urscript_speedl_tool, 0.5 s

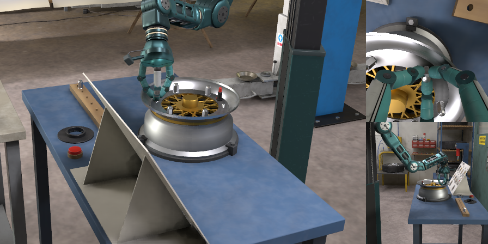R -45 683 1576, 1 100 1, -10 -1 99, 9, tips 0 -13 151, 10 6 151, -12 7 151. Base. Camera 813, 2 44 90, 100 -4 0

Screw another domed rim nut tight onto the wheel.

speedl(in_tool([0.000, 0.000, -0.019, 0.00, 0.00, -0.39]), a=5)
rq_move(231)
set_thumb([0.000, -0.040, 0.020])
set_index([0.045, 0.025, 0.029])
set_middle([-0.045, 0.027, 0.029])
set_base([0.000, 0.000, 0.000])
